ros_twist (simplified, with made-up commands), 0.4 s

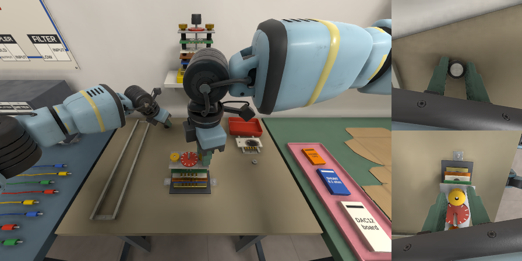R 443 -20 145, 0 -1 -100, -96 -29 0, 31. L 721 138 22, 43 -25 -87, -49 -87 1, 26. Base. Head 0 43. Camera 217 0 443, 73 0 -68, 0 -100 0

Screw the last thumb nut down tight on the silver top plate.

right_twist: {linear: {x: 0.001, y: 0.000, z: 0.001}, angular: {x: 0.00, y: 0.02, z: 2.00}}
right_gripper: {position: 0.031}
left_twist: {linear: {x: 0.000, y: 0.000, z: 0.000}, angular: {x: 0.00, y: 0.00, z: 0.00}}
left_gripper: {position: 0.000}
cmd_vel: {linear: {x: 0.000, y: 0.000}, angular: {z: 0.000}}
head: {pan: 0.00, tilt: 0.00}
